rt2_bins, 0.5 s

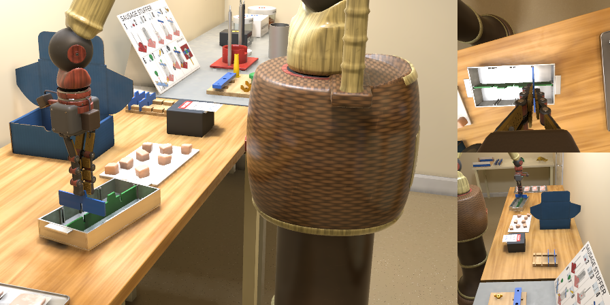R 505 325 107, 0 0 -100, 37 93 -1, 3. Camera 51 1584 673, 11 -93 -35, -99 -13 1

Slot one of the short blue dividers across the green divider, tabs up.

0 127 127 125 128 128 128 255
